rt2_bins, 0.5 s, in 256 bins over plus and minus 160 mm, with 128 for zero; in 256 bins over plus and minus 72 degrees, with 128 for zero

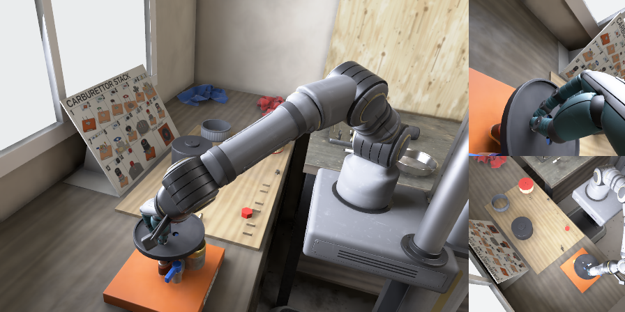R 442 347 969, -8 -15 -99, 88 -47 0, 0, tips 16 34 104, 17 45 105, 6 38 53. Base. Camera 209 778 1430, 21 -84 -49, -95 -29 9

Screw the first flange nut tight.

0 128 128 128 128 128 128 215 126 109 132 124 148 133 127 128 135 128 128 128
